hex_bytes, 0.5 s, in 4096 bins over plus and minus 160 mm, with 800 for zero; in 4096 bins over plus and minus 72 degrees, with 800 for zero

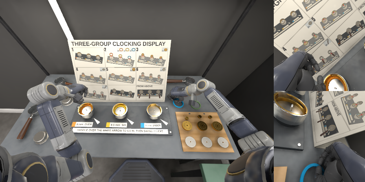R 243 663 413, 0 100 0, -86 0 51, 0, tips 18 35 106, 19 52 108, 7 43 72, -10 40 64, -21 39 58. L -293 538 349, 0 100 1, -19 1 -98, 4, tips 18 -33 106, 18 -61 108, 7 -43 74, -10 -40 66, -21 -39 60. Base. Head 0 53. Camera 660, 0 80 60, 100 0 0

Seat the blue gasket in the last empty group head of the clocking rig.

90B8B14C5800800800FFF8078227FB8007EA8058018027BB8027FD7BD7FE8017D2800800800800800800F37800800800800800800800800800800800800800800800800800800800800
